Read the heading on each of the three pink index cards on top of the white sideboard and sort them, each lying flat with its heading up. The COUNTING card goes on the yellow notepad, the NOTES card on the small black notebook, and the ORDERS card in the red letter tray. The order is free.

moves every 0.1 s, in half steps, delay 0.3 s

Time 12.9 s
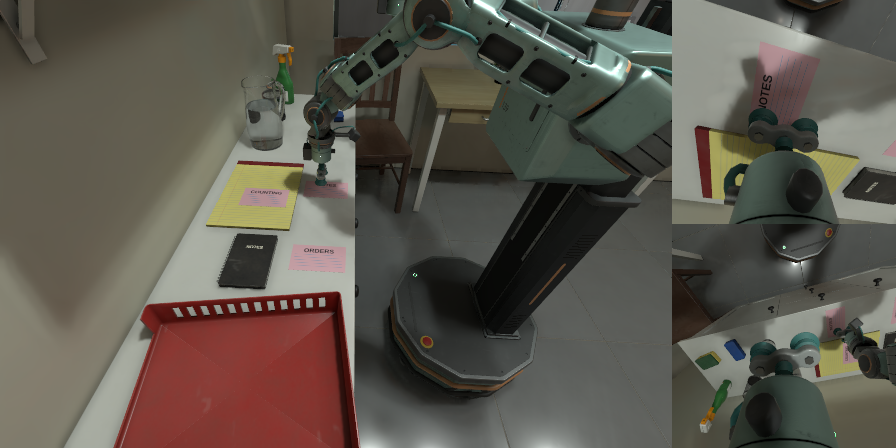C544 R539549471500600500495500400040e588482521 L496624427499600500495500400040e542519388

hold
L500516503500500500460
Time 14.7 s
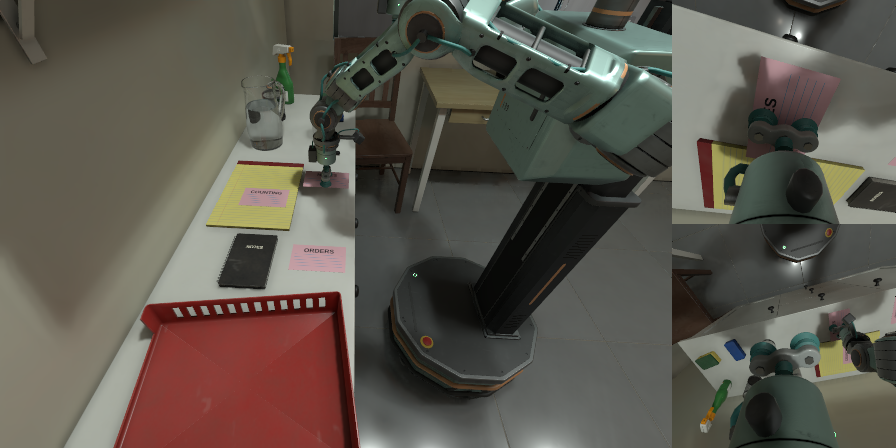C544 R539549471500600500495500400040e588482521 L498626429500600500495500400000e540522388

hold
L493500488500508500500
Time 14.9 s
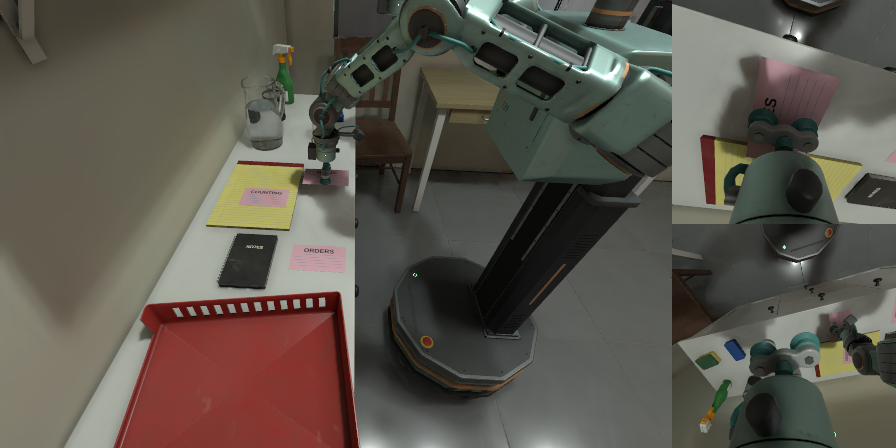C544 R539549471500600500495500400040e588482521 L497625429500600500495500400000e541521388

L484500477502516499500
L475498461502524499500
L470498448500532500500
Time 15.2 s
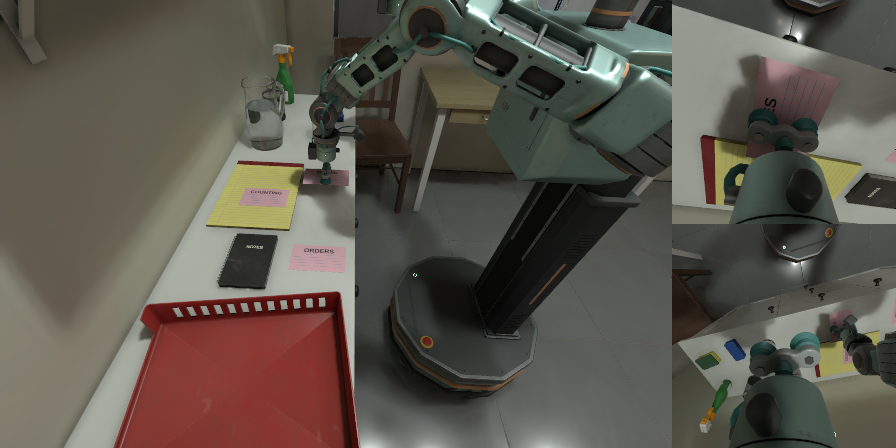C544 R539549471500600500496500400040e588482521 L497625429500600500495500400000e541521387

L465498441500536500500
L465498441500538500500
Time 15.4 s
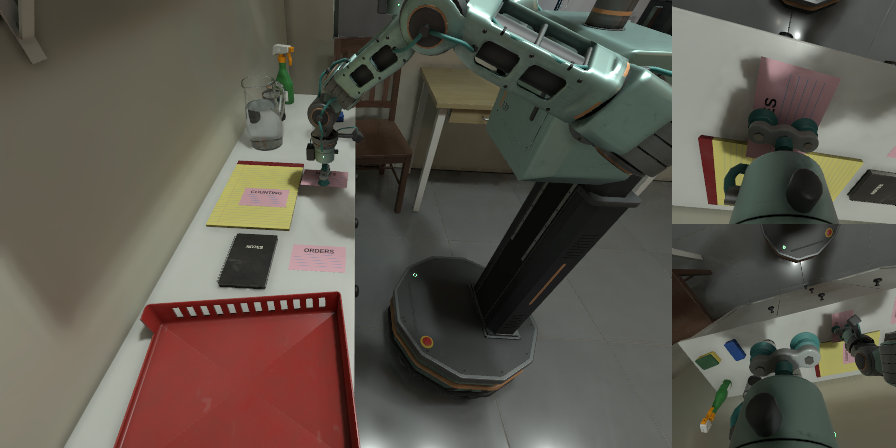C544 R539549471500600500495500400040e588482521 L496625427500600500490500401000e540520386

L465496441500538500500
L465494441500536500500
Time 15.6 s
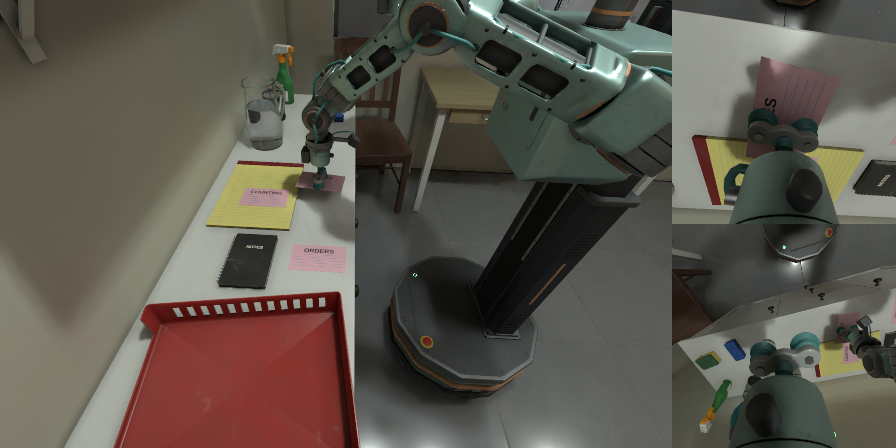C544 R539549471500600500495500400040e588482521 L493625421500600500479500402000e540520384

L465496441502538499500
L464496440502538499500
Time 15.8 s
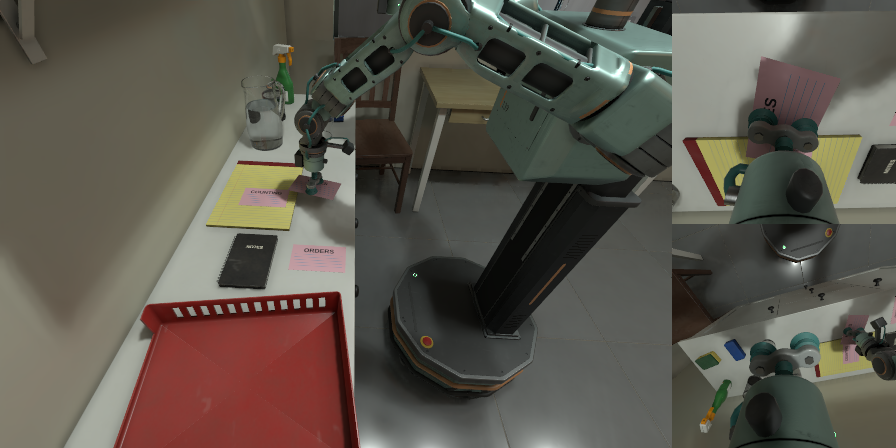C544 R539549471500600500495500400040e588482521 L489625415500600500465500406000e539519382

L464496440500538500500
L465496441500538500500
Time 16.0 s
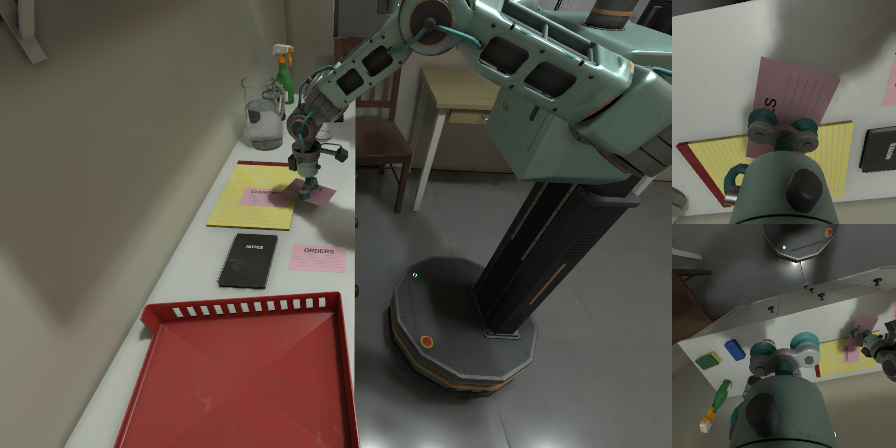C544 R539549471500600500495500400040e588482521 L485624409500600500453500412000e538519380

L465498441500536500500
L465498441500536500500
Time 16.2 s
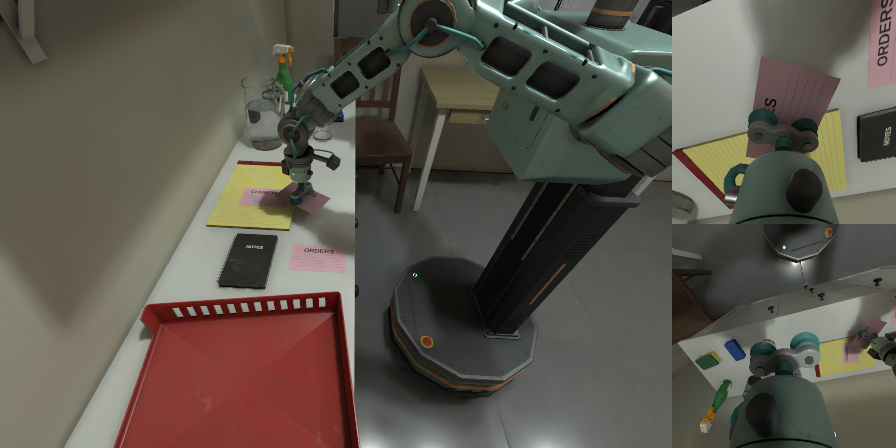C544 R539549471500600500495500400040e588482521 L481624403500600500441500419000e537519377

L465498441500538500500
L464500440500538500500
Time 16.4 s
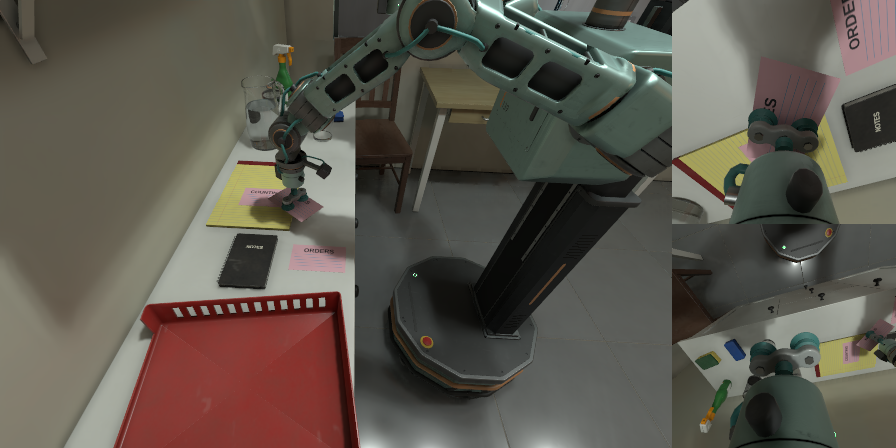C544 R539549471500600500495500400040e588482521 L478623396500600500430500428000e536520375

L464502440500538500500
L465502441500538500500
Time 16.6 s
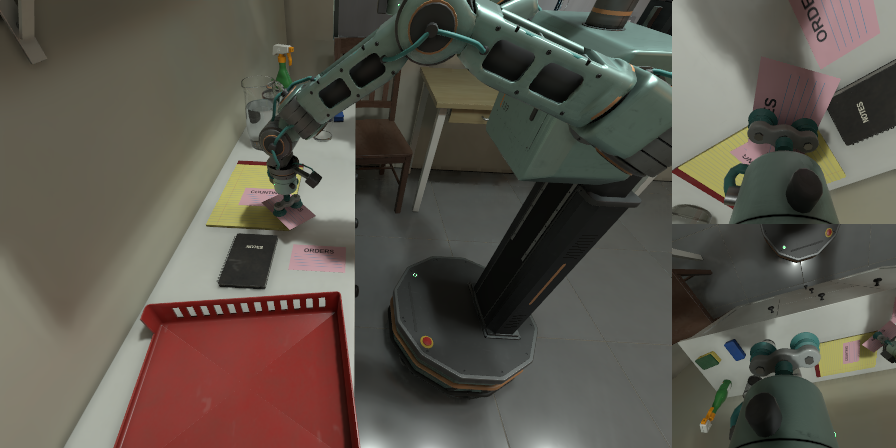C544 R539549471500600500495500400040e588482521 L474623390500600500421500438000e535521373

L465504441500538500500
L465506441500536500500
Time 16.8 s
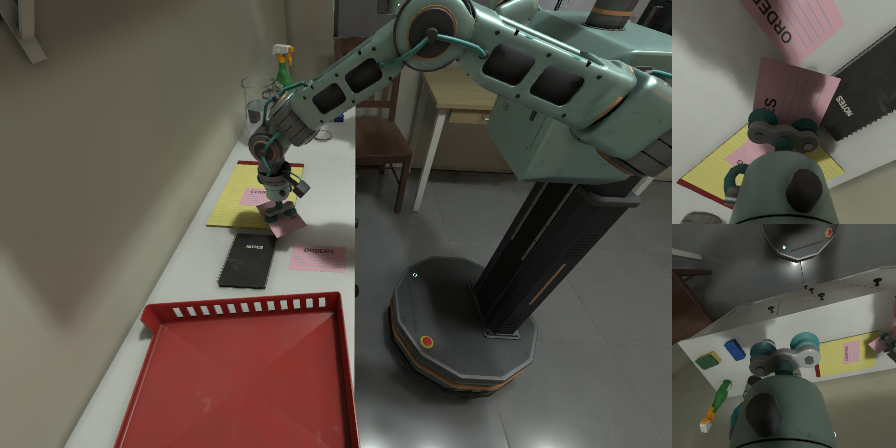C544 R539549471500600500495500400040e588482521 L469623382500600500412500453000e533524369

L465510441500536500500
L464516444500536500500
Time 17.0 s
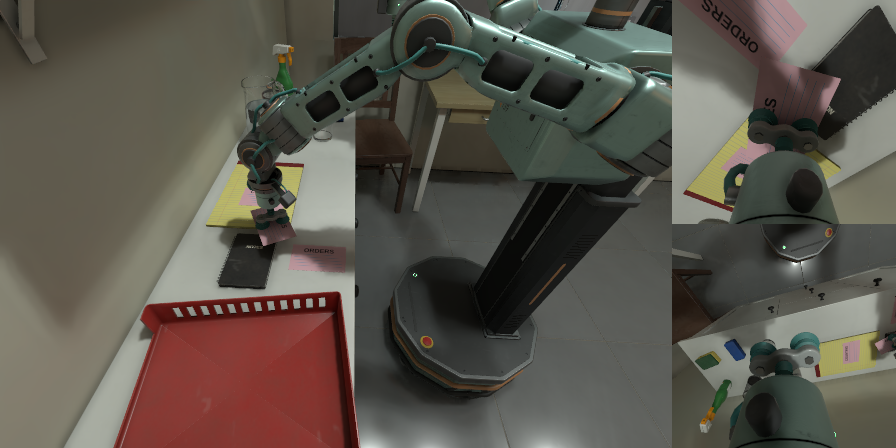C544 R539549471500600500495500400040e588482521 L466623378500600500407500463000e533526368

L471526452500536500500
L478534464500530500500
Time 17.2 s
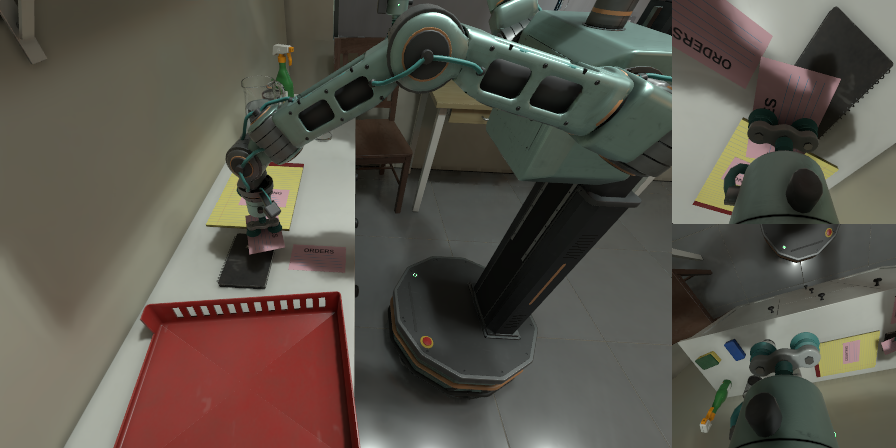C544 R539549471500600500495500400040e588482521 L462624372500600500403500476000e531529365

L487536480501520502500
L495532494
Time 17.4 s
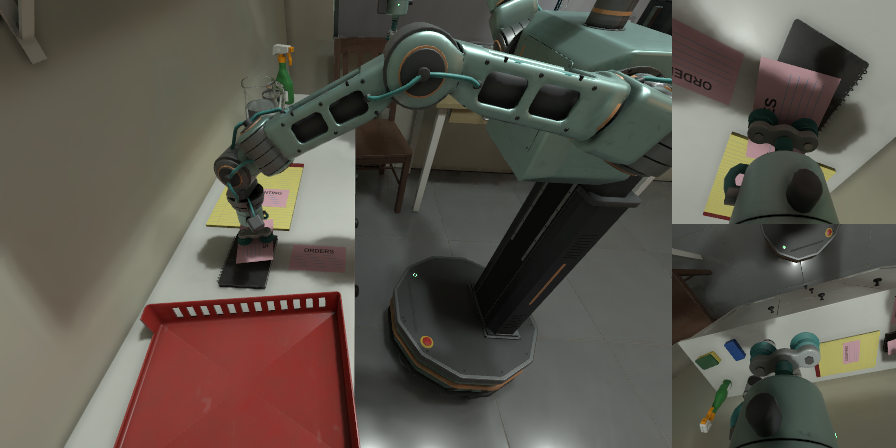C544 R539549471500600500495500400040e588482521 L459626365500600500401500489000e530534361

L500518500500502500500
hold
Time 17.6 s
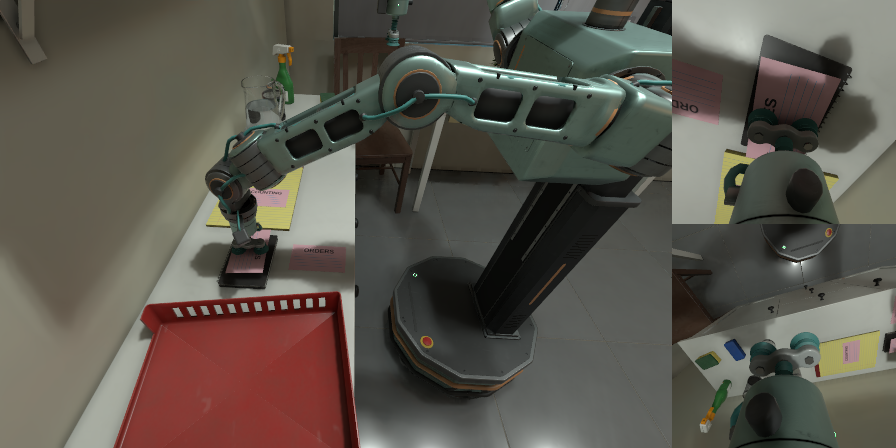C544 R539549471500600500495500400040e588482521 L456629361500600499400500501000e529540359

hold
hold
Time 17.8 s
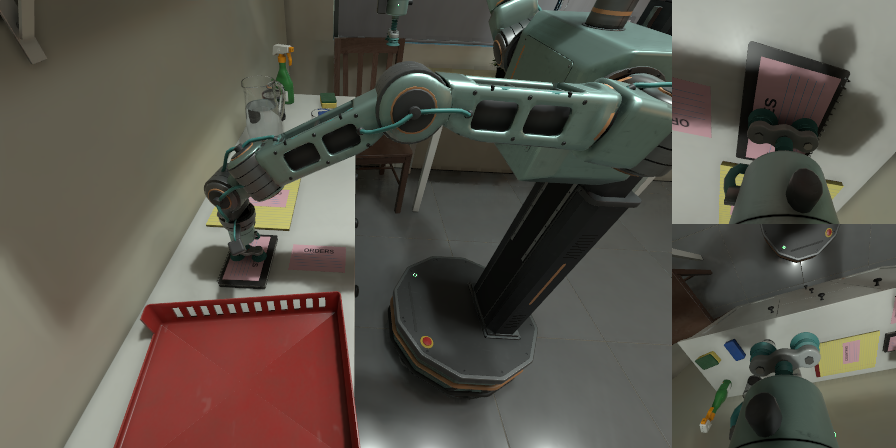C544 R539549471500600500495500400040e588482521 L455633360500600500400500505000e528544358

L501502502499500498530
L501500502
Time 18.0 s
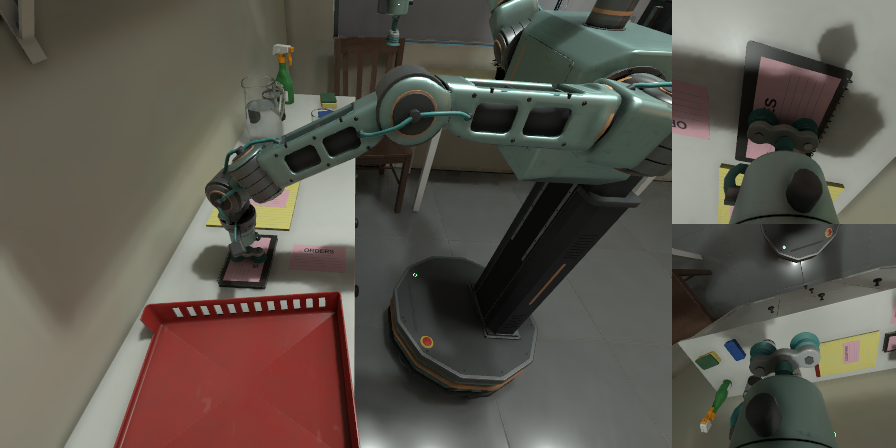C544 R539549471500600500495500400040e588482521 L456633360499600500400499505000e528545358

hold
L500496500
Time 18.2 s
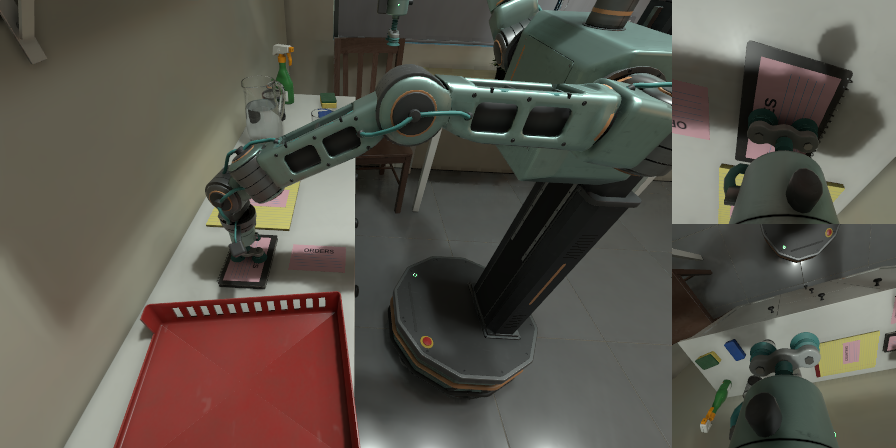C544 R539549471500600500495500400040e588482521 L456633360499600500400499505000e528544358

L504478499
L513460500
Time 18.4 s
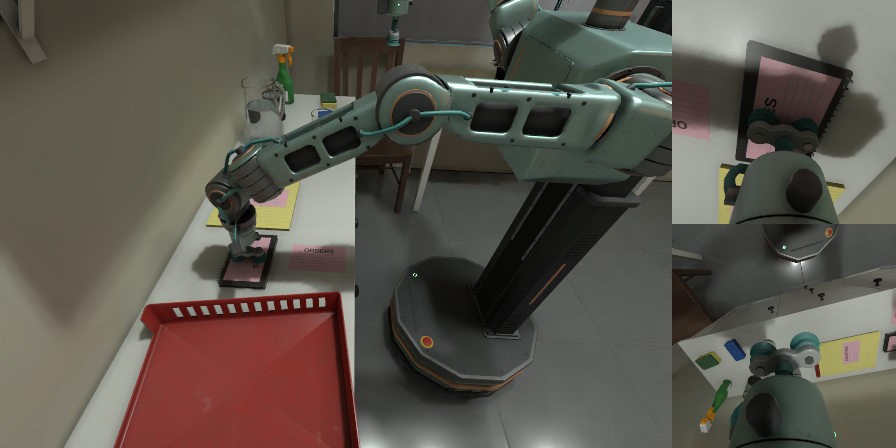C544 R539549471500600500495500400040e588482521 L456633361500600500400500505040e528544358

L544454504
L578458506
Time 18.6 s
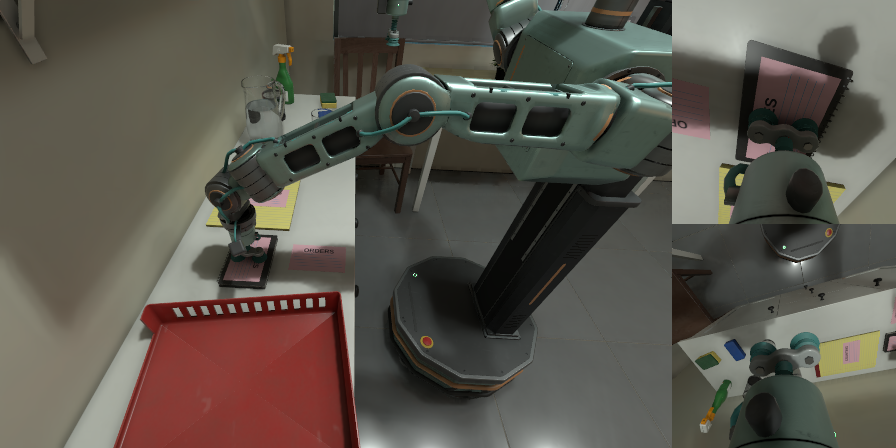C544 R539549471500600500495500400040e588482521 L456632360500600500400500505040e529543358

L602472505
L611490503502500499500
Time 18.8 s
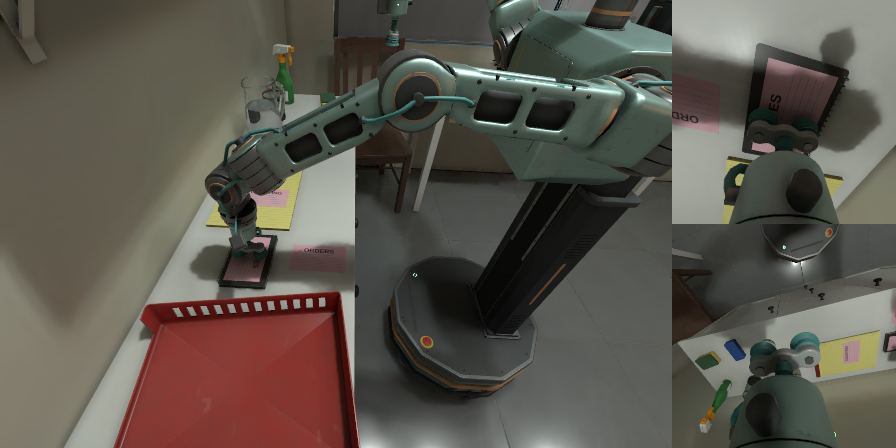C544 R539549471500600500495500400040e588482521 L457628361500600500400500505040e529539358

L610500506e532428526
L604502503e531440524
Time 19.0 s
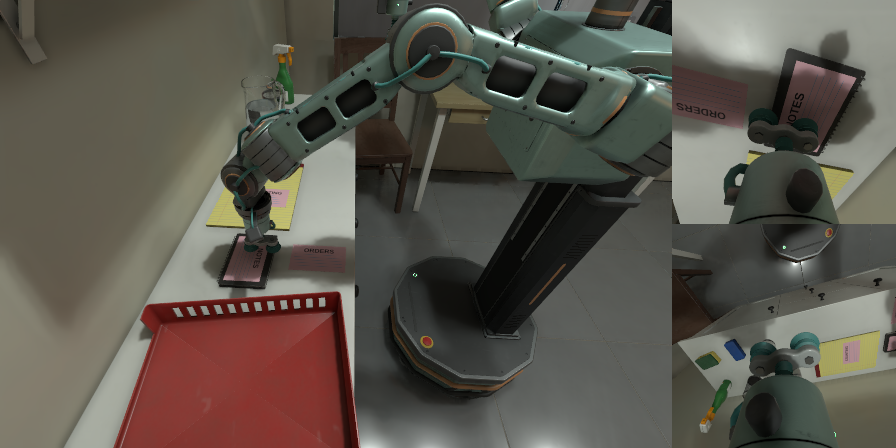C544 R539549471500600500495500400040e588482521 L467624361500600500400500505040e531528362

L584500504e526456520
L558498503e518470514
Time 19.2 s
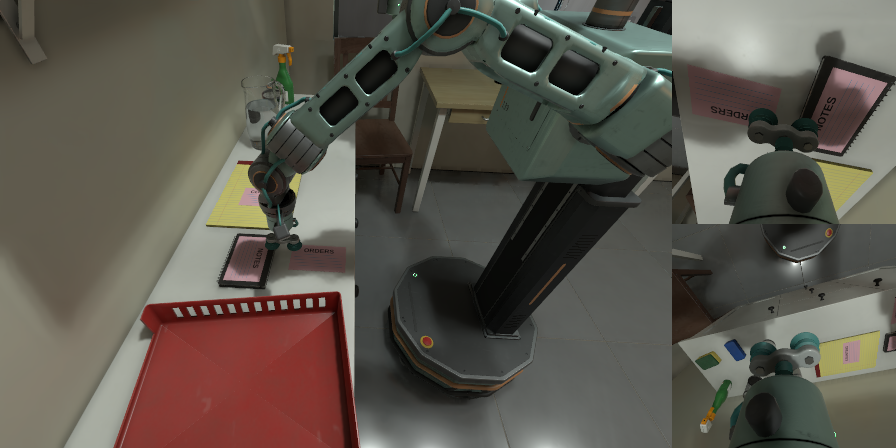C544 R539549471500600500495500400040e588482521 L478624362500600500400500505040e535518366

L530498502
L510500500
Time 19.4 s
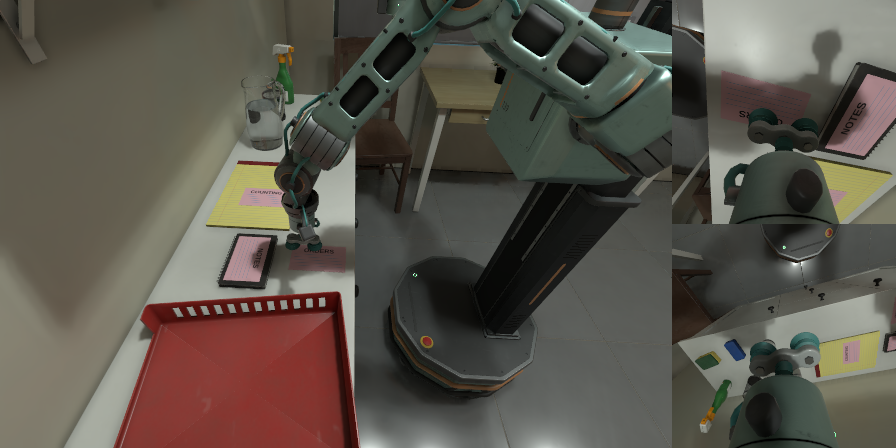C544 R539549471500600500496500400040e588482521 L489624362500600500400500505040e538511368

hold
hold
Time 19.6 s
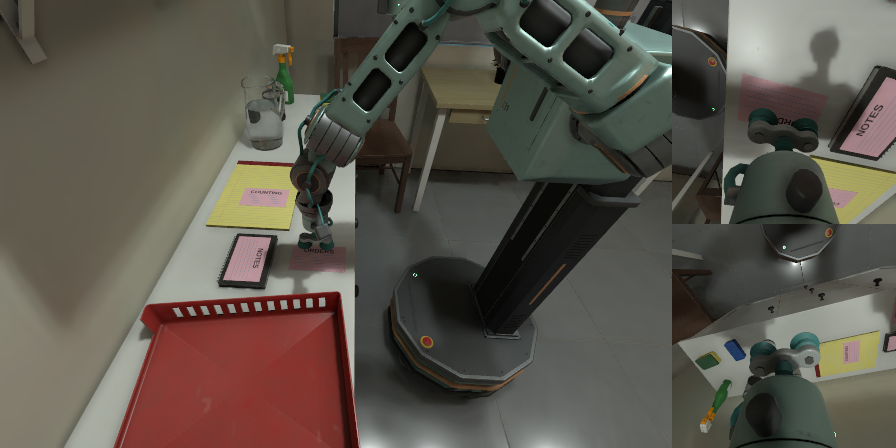C544 R539549471500600500495500400040e588482521 L494623363500600500400500505040e541508370

L500516503500502500460
L499532506
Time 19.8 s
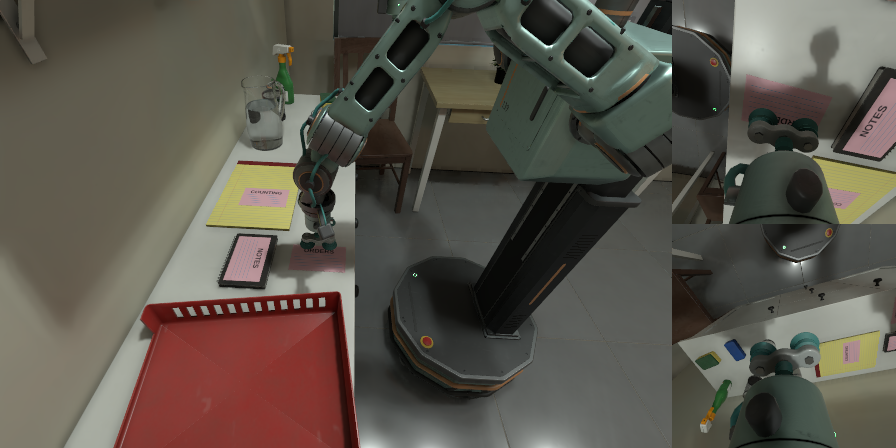C544 R539549471500600500495500400040e588482521 L494624363500600500400500505040e541507370

L498550507
L496556505
